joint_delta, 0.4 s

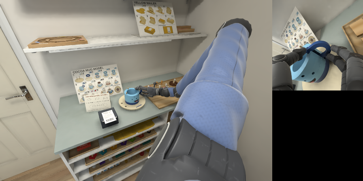R joints 17 113 -84 108 48 -5 -123, 522 -875 99, 94 -11 -32, -32 -60 -73, 69, tips 0 -46 177, 15 49 178, -15 42 178. Torso joints 725. Base. Head -60 32. Camera 97 -88 663, 43 -73 -53, -86 -51 0

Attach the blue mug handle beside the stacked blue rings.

R499493498497503498496485t500512498i500486499m500493499 B500500500
